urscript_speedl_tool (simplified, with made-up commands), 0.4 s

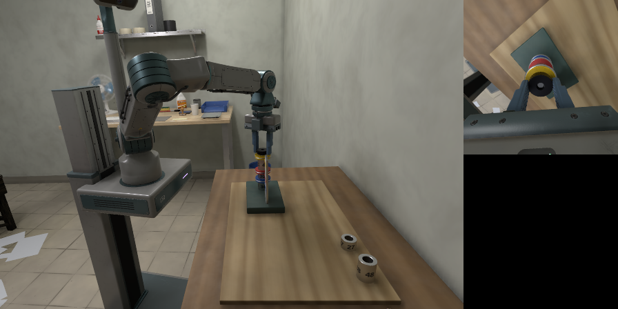R 91 284 851, 0 100 0, 83 0 -56, 38. Camera 1328, -2 33 94, 100 5 0

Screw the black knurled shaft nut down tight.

speedl(in_tool([-0.001, -0.001, 0.000, -0.01, -0.01, 1.98]), a=5)
rq_move(190)
